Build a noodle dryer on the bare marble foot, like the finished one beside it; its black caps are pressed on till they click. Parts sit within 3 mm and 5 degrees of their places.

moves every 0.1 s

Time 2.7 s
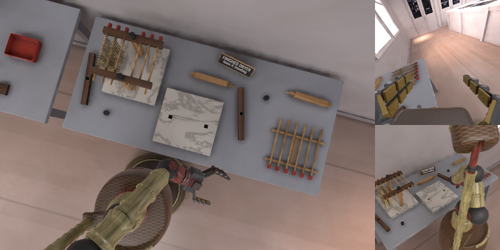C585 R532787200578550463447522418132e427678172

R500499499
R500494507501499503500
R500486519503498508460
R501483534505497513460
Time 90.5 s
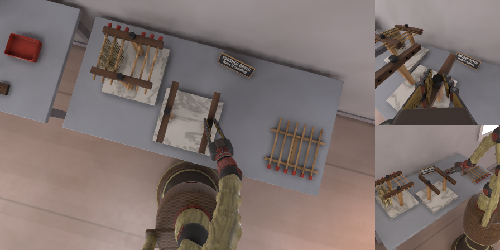C585 R523785273478561576596501526028e512654171

R501511498
R500508499
R500502499
R501498499
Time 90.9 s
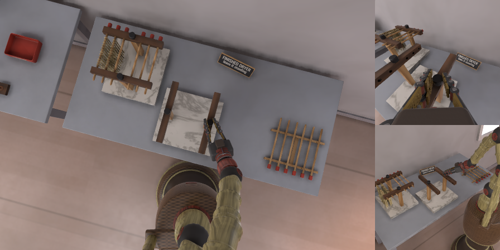C585 R523785273478561576597501526028e512654172

R501494499
hold
hold
hold
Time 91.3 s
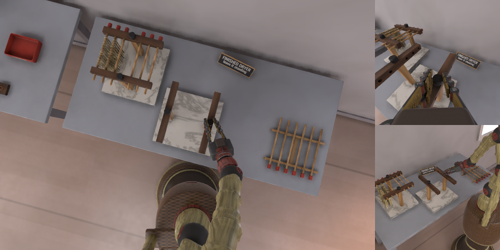C585 R523784273479562575597502526028e511653170

R500497498
hold
R500498499
R501500499
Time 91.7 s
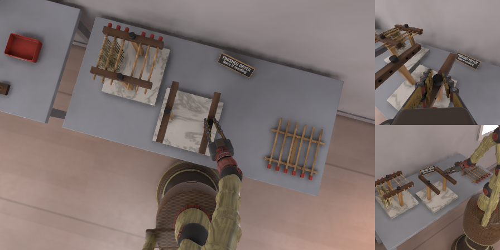C585 R523784273479562575597501526028e511653170

R501501499500500500517
hold
hold
hold
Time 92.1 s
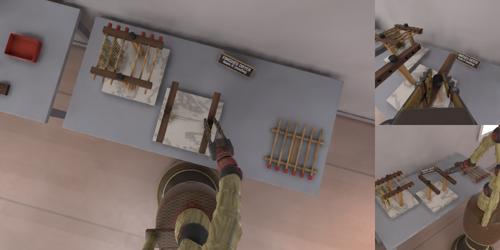C585 R523785273479562575597502526030e512654171

hold
hold
hold
hold
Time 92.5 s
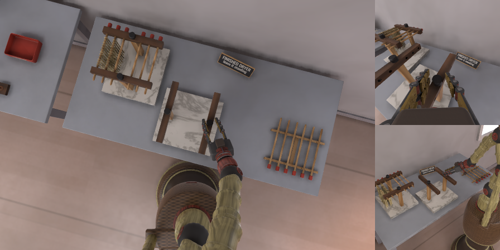C585 R523785273479562575597501526045e512654170

hold
hold
R501488495
R503476492500501500500
R510467490500502500500e484492470
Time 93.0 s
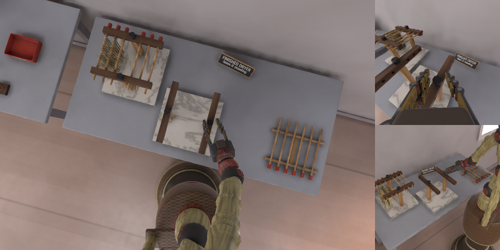C585 R524779271479562576597501525045e509652166

R518467489500503500489e485495471
R532476490499504500500e492497484
R544488491499506500500
R552503491499507500500
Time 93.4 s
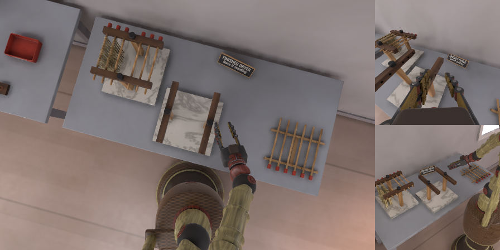C585 R538771267484563576598502519040e506650158

R554514488499507500500
R552521484499507500500
R551523482499508499500
R548526480498508499500
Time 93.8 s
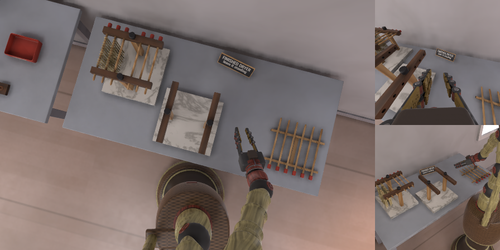C585 R559780261491564577600502510034e515652166

R546528478498508499500
R544530476499508499500
R543530474499508499500
R541531472499507499500
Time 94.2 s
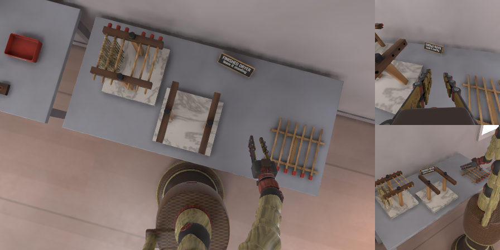C585 R577792252499565576600502500034e529657172

R539532470498507499500
R536533469498508499500
R534533468498508499500
R531534466499508499500
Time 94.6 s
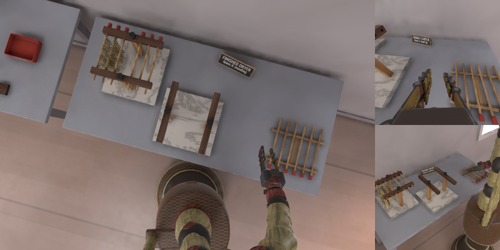C585 R592806239506566575600502490034e544664172

R530535464499508499500
R528537463498508499500
R525537463498508499500
R521538465498507499500
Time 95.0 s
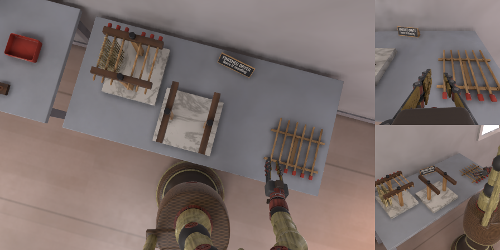C585 R603821225514567573598501480034e559674168

R517537469498507499500
R511530477499506500500
R505520486499504500500
R501509493
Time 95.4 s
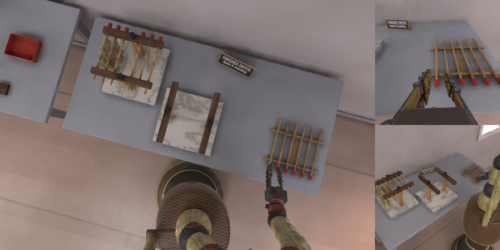C585 R608832217518568571597501474034e569683165

R500502497
hold
hold
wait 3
R498498500
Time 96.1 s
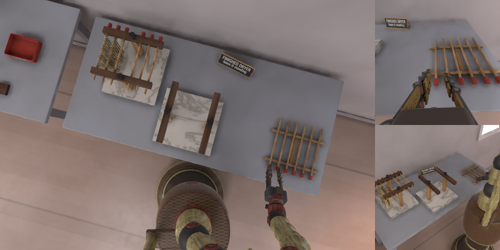C585 R608833217519568571597501474034e570684164

hold
hold
hold
R499506502
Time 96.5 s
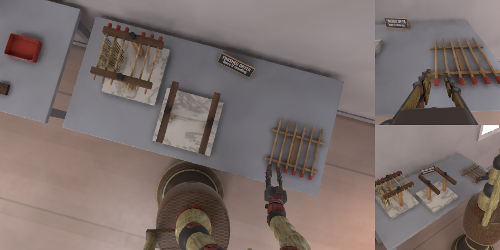C585 R607833217519568571597500474034e569684165

R498515506
R498520506
R499520504500501500500
R499519501
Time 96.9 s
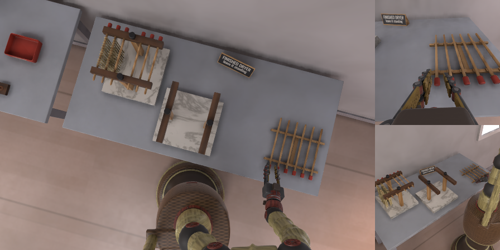C585 R607841219519568571596501473034e574690167

R498517500
R499512499
R499507499
R500502499
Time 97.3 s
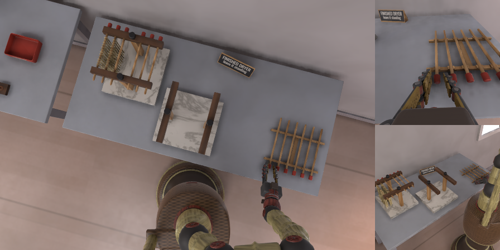C585 R607847219519568571596501473034e577696168

hold
hold
R499498499500500500475
hold
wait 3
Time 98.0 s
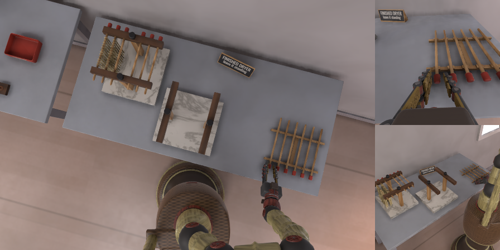C585 R607847219519568571596501473032e578696168

hold
hold
hold
hold
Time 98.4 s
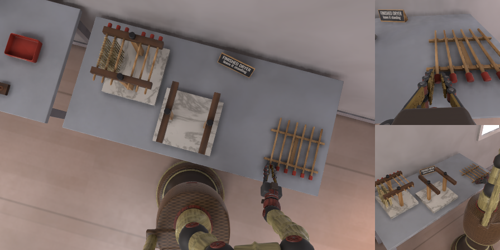C585 R607847219519568571596501473018e578696168

hold
hold
hold
R499488499500499500500
R499478500500498499500
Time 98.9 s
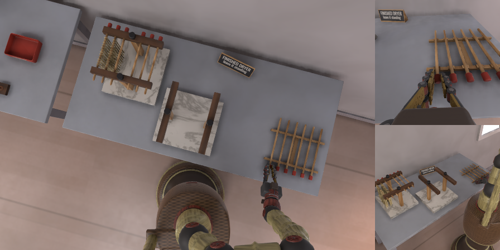C585 R607845219519568571596501473017e577695168

R499470501501494498500
R498470503501490498500
R500470506502486497500
R500472509503483497500
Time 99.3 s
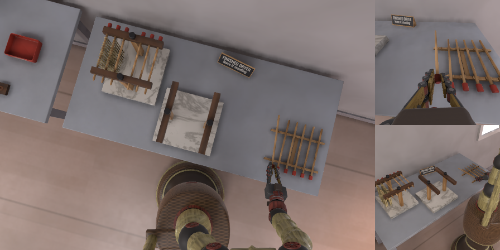C585 R607834221512567573599498486017e572686166

R499475512503481496500
R499476514503481496500
R498476516503481496500
R499477517503482496500
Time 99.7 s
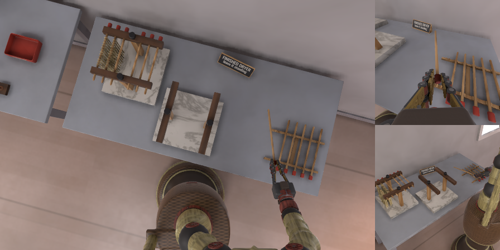C585 R607824227496564577599492512017e572682167

R499478517503482496500
R499478518503482496500
R499479518502482496500
R498480518502482496500
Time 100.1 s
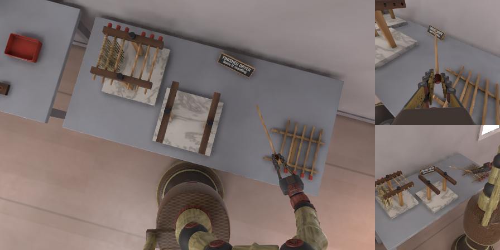C585 R607816234479563575592486537017e572680171

R498480519503482496500
R498480519503482496500
R498481519503482496500
R498481520503482496500
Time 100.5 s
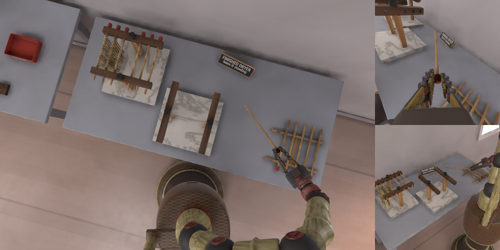C585 R607809242464562570578480559017e573680177

R498481520503482497500
R497481520503482496500
R496482520503482496500
R495482520503482496500
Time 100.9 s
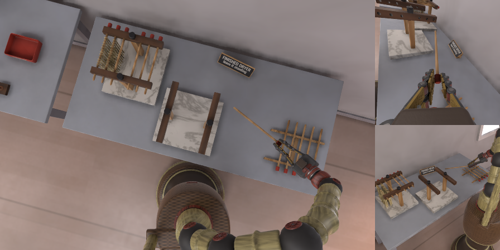C585 R606802251450562561559474576017e574681183

R493482520502482496500
R492483519503482496500
R489485518503483496500
R488488515503484497500
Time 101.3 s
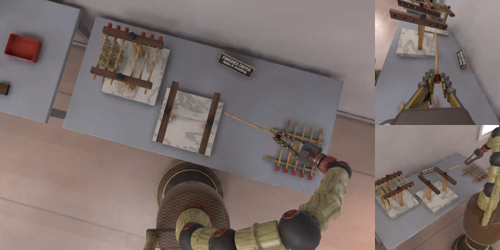C585 R603796259439563548536468588017e573682191

R489491511502488498500
R492494506501493499500
R495496502501497499500
hold
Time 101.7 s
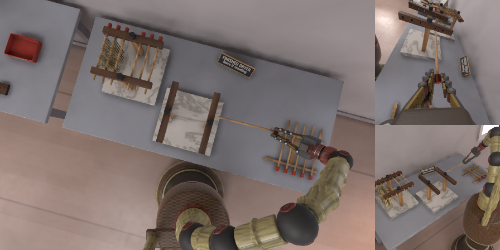C585 R600793263435564542525466591017e572683194

hold
hold
R496498500
R493497501500500501500
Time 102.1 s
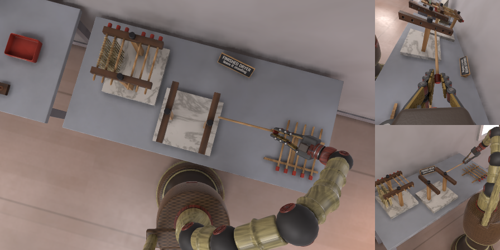C585 R600793263436564542525465591017e572683194

R490496502
R488496502
R484497503
R478498505
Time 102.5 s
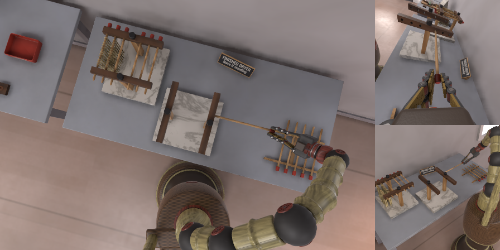C585 R595793264435563542525466591017e570681195

R469498508
R460498510
R455498511
R453498511
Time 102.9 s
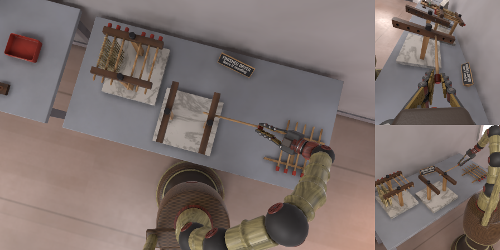C585 R580793269435564542525466591017e561676196

R453498511
R453498511
R454498511
R455498510
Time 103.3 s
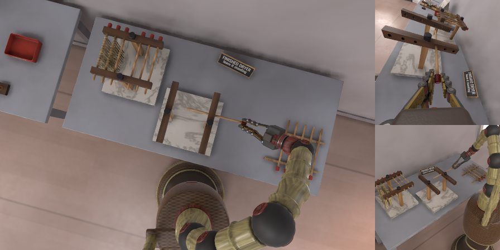C585 R561793274435564542525466591017e551671197

R464498508
R475498506
R488498502
hold
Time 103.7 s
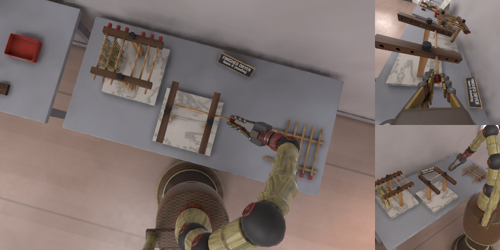C585 R550793277435564542525466591017e546669198

hold
R499498499
hold
hold
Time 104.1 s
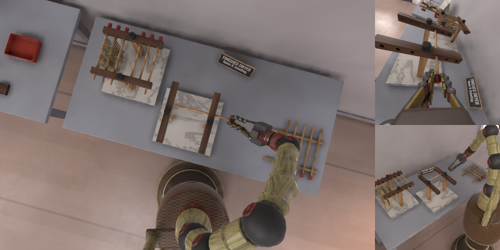C585 R550793277435564542525466591017e546669198

hold
R498498499
hold
hold
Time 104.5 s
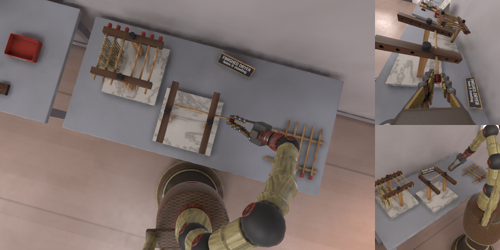C585 R549793277435564542525466591017e545669198

hold
R498498498
R497499498501501501500
R495499498
R494499499
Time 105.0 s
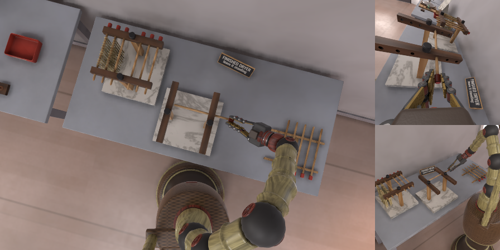C585 R548793276435563543526465590017e545669198

R491498501500501500500
R487499502
R485499502
R485498503
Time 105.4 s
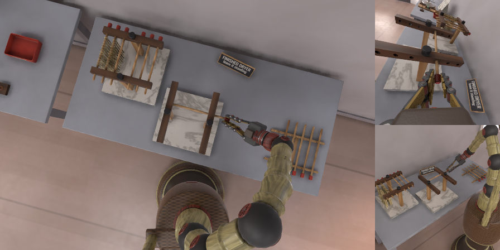C585 R544793278435563543527466590017e543668198

R485498503
R485498502
R488498502
R492498501
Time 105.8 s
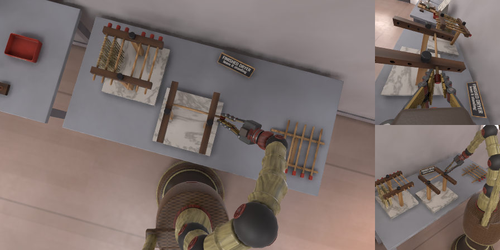C585 R539793279436563543527466590017e540668198

R495498500
hold
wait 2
R499499499500500500510
hold
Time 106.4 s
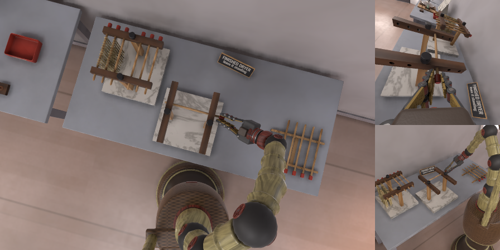C585 R538793279435563543527466590017e540667198

hold
R499498499
hold
hold
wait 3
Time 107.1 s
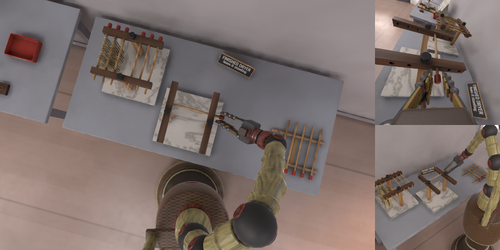C585 R538793279435563543527466590027e540668199

R509495495
R520492490
R530490486500503501500
R533491483499507502500
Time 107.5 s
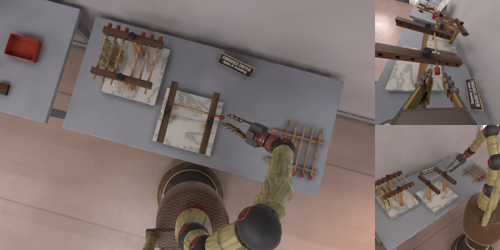C585 R547790276436562545530466589027e542667196

R535494480499512503500
R535498478499515503507
R535502476499517504500
R534505474498518504500
